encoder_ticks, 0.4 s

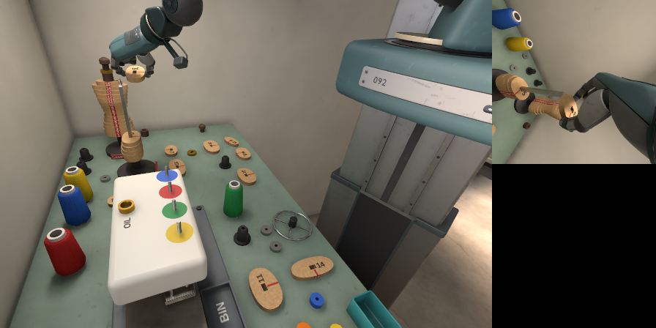R joints 67 42 114 -32 -56, 276 -566 309, -28 -62 -73, 90 -44 3, 26, tips 15 18 124, 15 74 125, 6 45 65. Torso joints 867. Base. Camera 514 99 478, -59 -60 -54, -74 67 7
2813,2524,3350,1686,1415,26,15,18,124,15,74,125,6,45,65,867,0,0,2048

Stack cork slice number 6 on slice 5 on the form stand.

2788,2519,3273,1809,1431,11,15,24,124,16,67,124,6,45,65,867,0,0,2048
